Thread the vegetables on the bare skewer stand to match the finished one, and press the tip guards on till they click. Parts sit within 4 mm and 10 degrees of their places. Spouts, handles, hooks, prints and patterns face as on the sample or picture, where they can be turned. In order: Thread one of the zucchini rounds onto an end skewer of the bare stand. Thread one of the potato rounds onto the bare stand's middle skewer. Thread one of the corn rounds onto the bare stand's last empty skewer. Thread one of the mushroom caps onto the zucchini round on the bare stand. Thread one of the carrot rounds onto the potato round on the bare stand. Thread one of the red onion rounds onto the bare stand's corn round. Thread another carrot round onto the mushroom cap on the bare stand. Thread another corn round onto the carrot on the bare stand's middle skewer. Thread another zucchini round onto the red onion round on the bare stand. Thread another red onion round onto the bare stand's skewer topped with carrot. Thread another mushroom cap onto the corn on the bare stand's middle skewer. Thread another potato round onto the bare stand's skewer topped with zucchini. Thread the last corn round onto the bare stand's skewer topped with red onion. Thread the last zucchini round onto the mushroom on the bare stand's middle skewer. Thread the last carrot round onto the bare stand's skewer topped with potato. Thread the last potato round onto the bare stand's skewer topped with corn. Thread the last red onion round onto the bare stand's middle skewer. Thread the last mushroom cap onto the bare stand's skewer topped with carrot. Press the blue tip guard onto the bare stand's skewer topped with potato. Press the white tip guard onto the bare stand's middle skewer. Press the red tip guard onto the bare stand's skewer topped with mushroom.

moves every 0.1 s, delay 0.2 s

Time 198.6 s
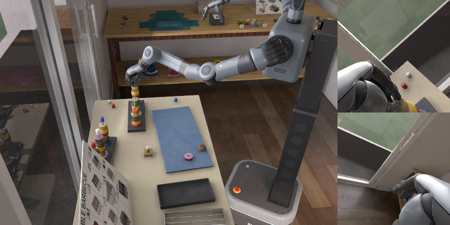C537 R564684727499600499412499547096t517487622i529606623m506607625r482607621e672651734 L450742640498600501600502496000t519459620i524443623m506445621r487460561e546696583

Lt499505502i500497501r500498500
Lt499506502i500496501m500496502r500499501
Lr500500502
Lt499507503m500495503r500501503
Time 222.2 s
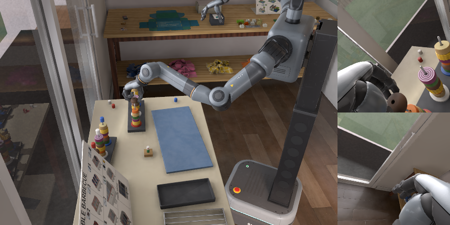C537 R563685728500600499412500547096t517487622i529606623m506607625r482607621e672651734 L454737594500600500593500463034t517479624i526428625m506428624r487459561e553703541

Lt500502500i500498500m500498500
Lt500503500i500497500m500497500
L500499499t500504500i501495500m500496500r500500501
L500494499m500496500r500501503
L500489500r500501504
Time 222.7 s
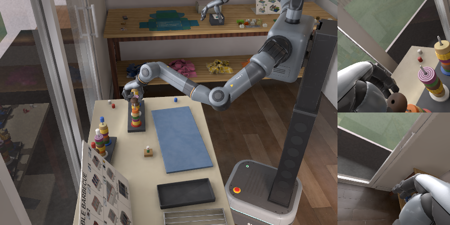C537 R563685728500600499412500547096t517487622i529606623m506607625r482607621e672651734 L454737594501600500593499463039t517482624i526426625m506426624r487459561e553703541

L500484501r500501504
L500482501t500496500i500503500m500503500r500500503
L500488501t500490500i499509500m500508500
Lt500488500i499512500m500512500
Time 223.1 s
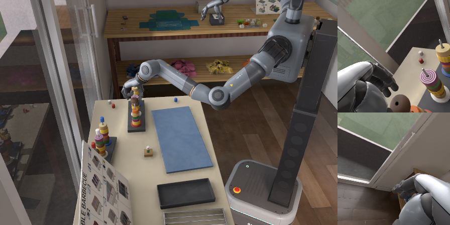C537 R563685728500600499412500547096t517487622i529606623m506607625r482607621e672651734 L454733594501600500593499463046t516485623i526421625m506422624r487460565e552702540

L500501500t500489500i499513500m500512500
L500502500t500491500i499507499m500507500
L500503500t500497500i499506499m500505500
Lt500497500i500503500m500503500
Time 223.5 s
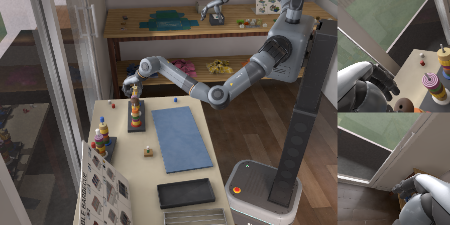C537 R563685728500600499412500547096t517487622i529606623m506607625r482607621e672651734 L453730594501600500593499463024t517474624i525433625m506433624r487460566e552701540

L500502500i500502500m500501500
Lt501497499i500502500m500502499r500500498
L500502500t500499500i500501500m500501500r500500501
L500502500t500496499i500502499m500502499r500500499
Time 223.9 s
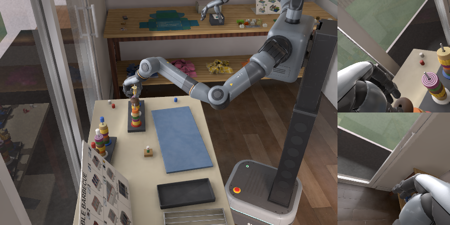C537 R563685728500600499412500547096t517487622i529606623m506607625r482607621e672651734 L453731594501600500593499463014t517469624i525438625m506438624r487460566e552701541

L500504500t500500501i500499500m500500501r500500501
L500508500
L501514500
L501522499t500501500
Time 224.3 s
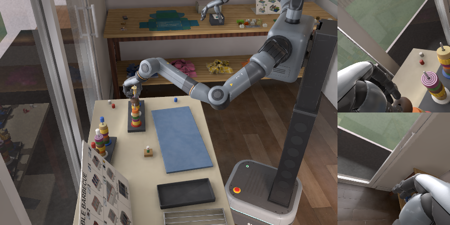C537 R563685728500600499412500547096t517487622i529606623m506607625r482607621e672651734 L453732594501600500593499463010t517466623i525440624m506440624r487460566e552702541

L501529500
L501530500
L501528500
L501524500m500499500
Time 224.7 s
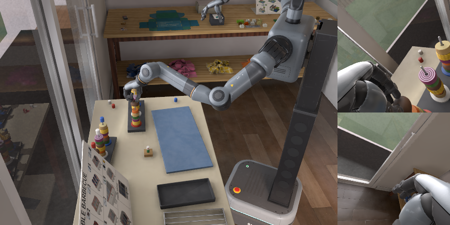C537 R563685727499600499412500547096t517487622i529606623m506607625r482607621e672651734 L453738594500600500593500463012t516468624i525439624m506439624r487460566e553704541

L501518500m500499501
L501513500
Lt501499499m500498502
hold
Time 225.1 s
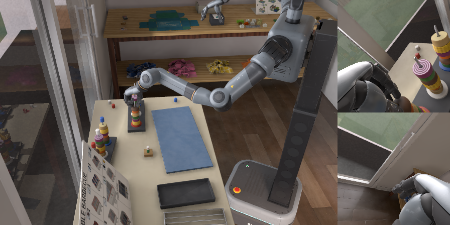C537 R563685728499600499412500547096t517487622i529606623m506607625r482607621e672651734 L453745594499600500593500463013t516469624i525439624m506440623r487460566e554706542

hold
Lm500497502
L502509499t501496500i500501500m500498502
L502501499t501497500i500501500
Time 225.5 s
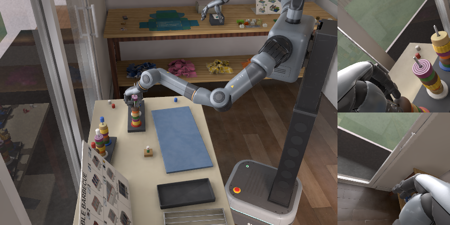C537 R564685728499600499412500547096t517487622i529606623m506607625r482607621e672651734 L453746594499600500593501463013t516469623i525439624m506440623r487460566e554706542

L501490500t501501500i500497500m500496501
L500474501t500507500i501494500m500494500
L502461502
L511470511500498500500
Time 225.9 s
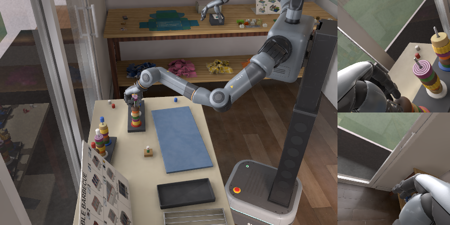C537 R563685728500600499412500547096t517487622i529606623m506607625r482607621e672651734 L453743594501600500593499463014t517468623i525438624m506437624r487460566e554705542

L520488521500496500500
L527506530500495500500
L532516536500494500500
L535518539500493500500
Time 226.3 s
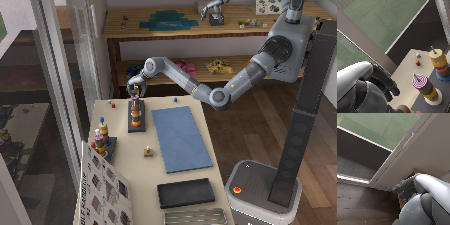C537 R563685728500600499412500547096t517487622i529606623m506607625r482607621e672651734 L459733600500600500594500467024t517474623i525433625m506433624r487460566e554704541

L535516540500493500500
L536515540500494499500
L536515540500494499500
L535516540500493500500e508513519
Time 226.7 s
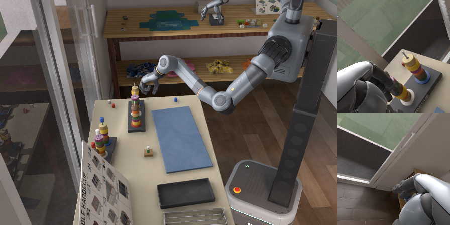C537 R563685728500600499412500547096t517487622i529606623m506607625r482607621e672651734 L475740617500600500597500477024t517474623i525433625m506433624r487460566e559713546

L535517539500493500500
L535519538500494500500
L534521538500494500500
L533525537500493500500
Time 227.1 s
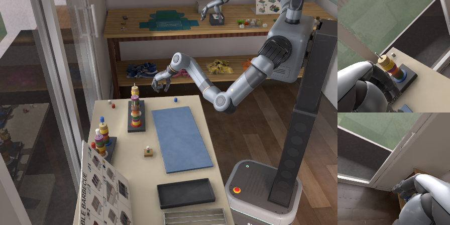C537 R563685728500600499412500547096t517487622i529606623m506607625r482607621e672651734 L490747634500600500599500487024t517474623i525433625m506433624r487460566e563719555

L531528534500493500500
L525530528500494500500
L519529520500496499500
L510523511e504502507
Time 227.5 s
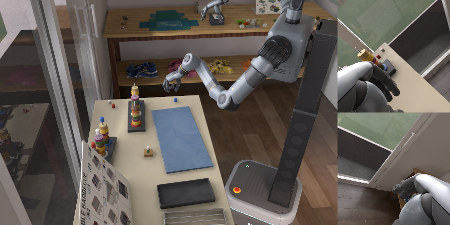C537 R563685728500600499412500547096t517487622i529606623m506607625r482607621e672651734 L505758650500600500600500497024t517474623i525433625m506433624r487460566e569724566

L504516503e501500501
L500508499
hold
hold
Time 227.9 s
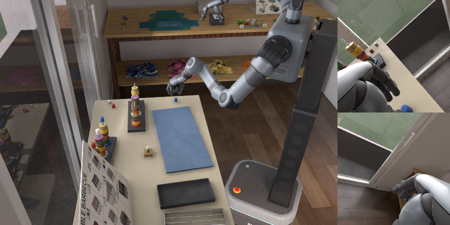C537 R563685728500600499412500547096t517487622i529606623m506607625r482607621e672651734 L508767654500600500600500500024t517474623i525433625m506433624r487460566e571725571

hold
L500507500500499500500
L500514499
L500518499
L500518500t500498500i500502500m500502500
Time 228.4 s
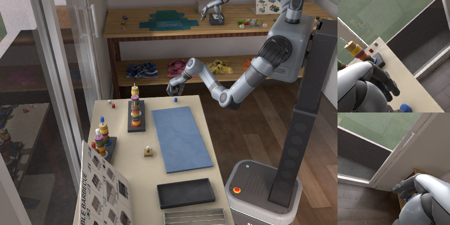C537 R563685728500600499412500547096t517487622i529606623m506607625r482607621e672651734 L508769654500600500600500500024t517474623i525433625m506433624r487460566e572725571

L500514500t500495500i500505500m500504500
L500509500
Li500505500m500504500
L501501500t500497500i500505500m500504500
